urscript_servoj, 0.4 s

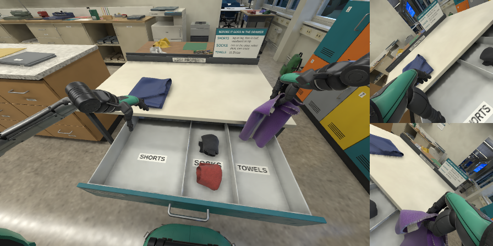R joints 89 74 -72 110 70 -54 27, 584 -286 944, 16 4 -99, 96 23 16, 7, tips 16 30 125, 22 51 126, 4 52 125, -12 46 121, -28 88 110. L joints 39 69 -30 123 53 -62 31, 522 245 870, 10 -3 -99, -96 25 -11, 96, tips 15 11 123, 21 -105 125, 4 -104 125, -12 -105 122, -28 -100 105. Torso joints 186. Base. Head 6 36. Camera 172 9 1231, 68 8 -73, 10 -100 -2
servoj([1.5478, 1.2974, -1.2596, 1.9179, 1.2137, -0.9371, 0.4698]) # right
rq_move(238) # right
set_thumb([0.016, 0.030, 0.125]) # right
set_index([0.022, 0.051, 0.126]) # right
set_middle([0.004, 0.052, 0.125]) # right
set_ring([-0.012, 0.046, 0.121]) # right
set_little([-0.028, 0.088, 0.110]) # right
servoj([0.6844, 1.1968, -0.5179, 2.1481, 0.9306, -1.0808, 0.5428]) # left
rq_move(0) # left
set_thumb([0.015, 0.011, 0.123]) # left
set_index([0.021, -0.105, 0.125]) # left
set_middle([0.004, -0.104, 0.125]) # left
set_ring([-0.012, -0.105, 0.122]) # left
set_little([-0.028, -0.100, 0.105]) # left
set_torso([0.186])
set_base([0.000, 0.000, 0.0000])
set_head([0.0989, 0.6204])

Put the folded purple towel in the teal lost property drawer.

servoj([1.4965, 1.3319, -1.2687, 1.9149, 1.2837, -0.8243, 0.3316]) # right
rq_move(255) # right
set_thumb([0.020, 0.069, 0.106]) # right
set_index([0.018, 0.027, 0.114]) # right
set_middle([0.005, 0.042, 0.120]) # right
set_ring([-0.011, 0.044, 0.120]) # right
set_little([-0.028, 0.089, 0.110]) # right
servoj([0.6837, 1.1980, -0.5174, 2.1493, 0.9306, -1.0804, 0.5436]) # left
set_index([0.021, -0.105, 0.124]) # left
set_middle([0.004, -0.105, 0.125]) # left
set_little([-0.028, -0.103, 0.103]) # left
set_base([0.000, 0.000, 0.0001])
set_head([0.0968, 0.6209])
